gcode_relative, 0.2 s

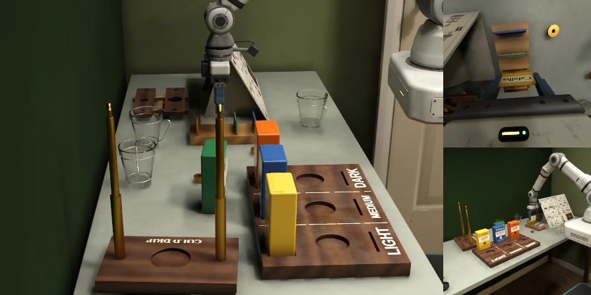R 625 71 100, 1 0 -100, -10 100 0, 69. Base. Camera 533 1732 685, 5 -92 -39, -100 -5 -1

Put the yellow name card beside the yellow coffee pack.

G91 G1 X-34.1 Y30.6 Z25.5 A0.0 B0.0 C0.0 S61.6
